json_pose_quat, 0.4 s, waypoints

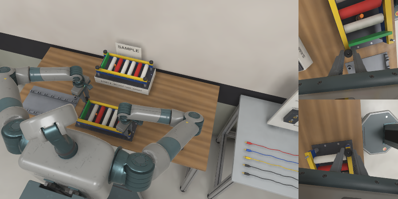R 390 -64 894, 0 0 -100, -96 27 0, 26. L 532 267 893, 0 0 -100, -99 14 0, 26. Base. Camera -144 -332 2235, 50 13 -86, 28 -96 1
{"right": {"position": [0.390, -0.064, 0.894], "rotation": [0.000, 0.603, -0.798, 0.000], "gripper": 0.026}, "left": {"position": [0.532, 0.267, 0.893], "rotation": [0.003, 0.654, -0.756, 0.000], "gripper": 0.026}, "base": [0.000, 0.000, 0.000]}

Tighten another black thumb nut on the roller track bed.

{"right": {"rotation": [0.001, 0.543, -0.840, 0.000], "gripper": 0.041}, "left": {"rotation": [0.002, 0.214, -0.977, 0.003], "gripper": 0.000}}
